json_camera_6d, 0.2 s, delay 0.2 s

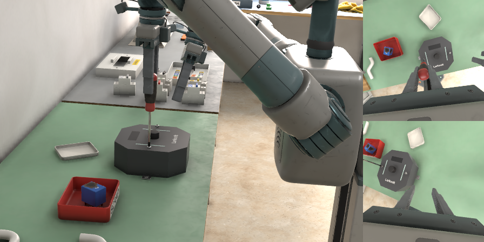R -13 -73 1762, -31 95 2, -7 -4 100, 58. L -81 -88 1472, -5 94 34, 20 -33 92, 28. Base. Camera 1512, 5 -94 -34
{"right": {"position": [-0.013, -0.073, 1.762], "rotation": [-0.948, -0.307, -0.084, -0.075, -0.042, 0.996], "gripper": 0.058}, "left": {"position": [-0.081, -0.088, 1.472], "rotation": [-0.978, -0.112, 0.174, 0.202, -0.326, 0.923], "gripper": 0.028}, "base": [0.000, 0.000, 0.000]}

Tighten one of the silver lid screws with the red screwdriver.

{"right": {"position": [-0.014, -0.072, 1.762], "rotation": [-0.948, -0.306, -0.084, -0.074, -0.042, 0.996], "gripper": 0.058}, "left": {"position": [-0.081, -0.085, 1.475], "rotation": [-0.365, -0.337, 0.868, 0.930, -0.090, 0.357], "gripper": 0.000}, "base": [0.000, 0.000, 0.000]}
